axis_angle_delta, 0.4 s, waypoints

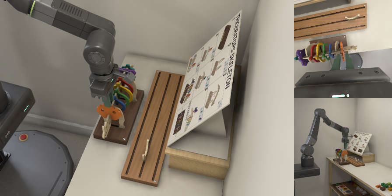R 538 46 212, 2 4 -100, 0 -100 -4, 16. Camera 880 -601 1072, -20 62 -76, 95 32 0

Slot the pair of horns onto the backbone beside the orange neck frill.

position: 3.7 -1.8 -2.1; rotation: -0.03 0.02 -1.00 22.1; gripper: 2.6
